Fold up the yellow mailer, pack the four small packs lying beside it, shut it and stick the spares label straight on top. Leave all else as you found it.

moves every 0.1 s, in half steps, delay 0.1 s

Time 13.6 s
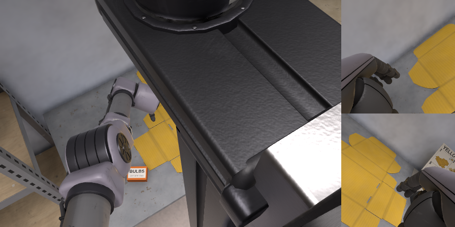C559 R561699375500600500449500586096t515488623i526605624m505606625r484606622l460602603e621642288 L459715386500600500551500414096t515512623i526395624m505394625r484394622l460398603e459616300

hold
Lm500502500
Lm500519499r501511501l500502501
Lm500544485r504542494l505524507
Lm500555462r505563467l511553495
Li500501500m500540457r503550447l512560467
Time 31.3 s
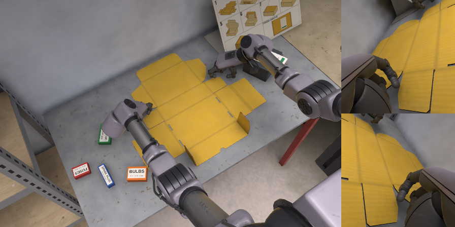C559 R530756442486599501402486510025t515519609i523574609m505544574r489540566l473538560e590688371 L452756395505599513463514408026t515482608i523426610m505456574r489460566l473462560e488686310

R485510492 L513510510
R482504487 L519504509
R484504486 L521504507
R489504490t501500500 L515504506t501499501
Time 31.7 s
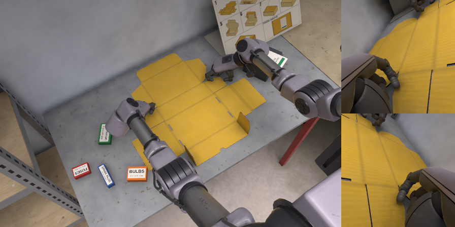C559 R527756441486599502401486510026t514518608i523574609m505544574r489540566l473538560e589688370 L454757397505599513463514408027t514483608i523426610m505456574r489460566l473462560e489685311

R493502493 L512504504
R495494493t503503500 L512496504t503497500
R493484491t504503499 L514484504t504496500
R491472491t504504499 L514472504t504495499
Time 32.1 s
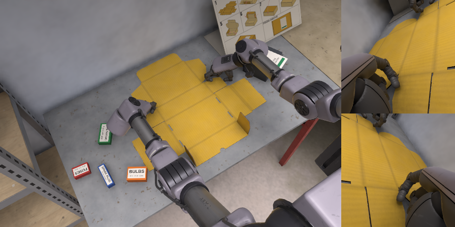C559 R527755440486599502401486510029t513515609i523574609m505544574r489540566l473538560e589689369 L455755397505599512462513408029t513485610i523426610m505456574r489460566l473462560e490687311

R487464492t505505498 L513462506t505493499
R477454489t505506498 L521456511t505492498
R468450482t506507498 L530452518t506492498
R455452472 L545452526503500496500t506491498
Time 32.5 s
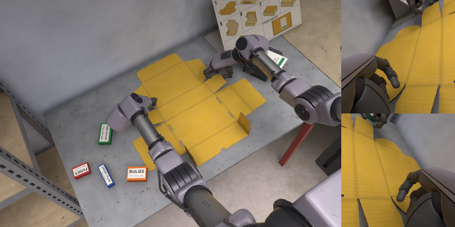C559 R525748439486599502401486510029t514515609i523574609m505544574r489540566l473538560e589690367 L457748398504599513462513408029t513485609i523426610m505456574r489460566l473462560e492689309

R444460464499502506500t505508499 L558460532505500495500t506490498
R435476457500502516500t504508499 L570474536515498492500
R434494453500500526500t502508499 L574494536524498489500t503491499
R441514456502500531500t500505500 L568516531528500488500t500495500
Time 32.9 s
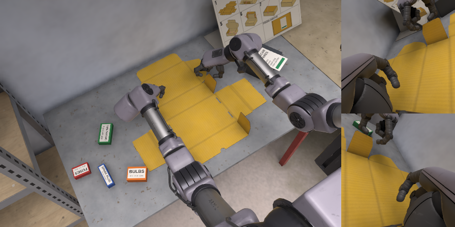C559 R514739433480598503403480510022t519522607i523574609m505544574r489540566l473538560e584692361 L467739405507598519463520409021t520477607i523426610m505456574r489460566l473462560e499691310

R445528460502500531500t498500501 L560528530528500488500t498500501
R458546470501500522500t498498502 L545546522519500491500t498503502
R474558482t498497501 L526556516511500495500t498504502
R489558492501500504500t498496501 L513556508t498505501
